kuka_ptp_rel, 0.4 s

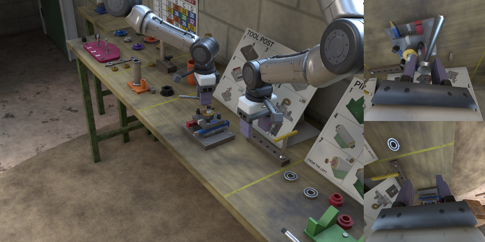R joints -29 54 -65 121 -9 -63 -6, -22 -248 179, 0 0 -100, -100 8 0, 51. L joints -28 16 -58 103 -17 -75 38, 16 36 132, 1 0 -100, 41 91 0, 35. Torso joints 710. Base. Camera -717 -904 818, 47 69 -55, 82 -57 -1

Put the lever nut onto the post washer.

L: PTP_REL {A1 -3.68, A2 -5.46, A3 4.03, A4 -2.07, A5 -4.11, A6 0.98, A7 10.98}
L: GRIP(0.0)
